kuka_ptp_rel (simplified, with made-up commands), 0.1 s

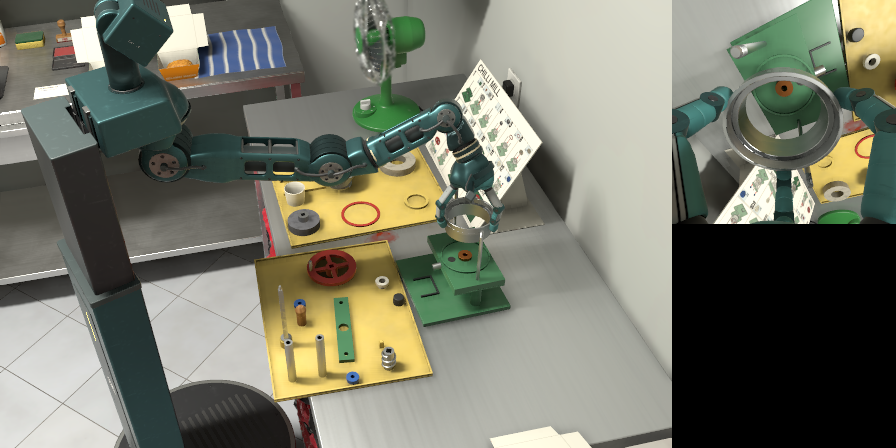R joints 28 75 43 -27 -87 -142, 622 -341 217, 0 0 -100, -32 95 0, 107, tips 0 -63 152, 53 30 152, -53 31 152. Torso joints 629. Base. Camera -313 -1377 1356, 38 66 -64, 85 -53 -4

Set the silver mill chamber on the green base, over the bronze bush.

PTP_REL {A1 0.03, A2 -1.66, A3 -0.52, A4 -0.10, A5 1.96, A6 0.96}
GRIP(92.3)
